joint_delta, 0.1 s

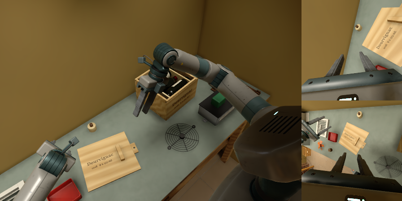R joints 72 30 -48 114 -89 99 75, 553 -55 300, 5 46 -89, 7 -89 -46, 46. L joints 76 58 -81 117 -133 59 -4, 703 268 184, 68 -18 -71, -71 -37 -60, 63. Torso joints 774. Base. Camera 84 285 989, 52 -44 -73, -66 -75 -2

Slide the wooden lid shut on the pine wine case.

R548434391479455509629500 L500500500500501500499500 B500500500
